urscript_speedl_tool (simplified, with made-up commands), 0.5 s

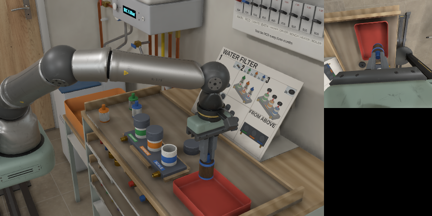R 120 567 802, -1 100 0, -86 0 -50, 13. Camera 752, 0 47 88, 100 0 0

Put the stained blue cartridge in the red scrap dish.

speedl(in_tool([0.018, 0.001, 0.092, 0.00, 0.00, 0.00]), a=5)
rq_move(255)
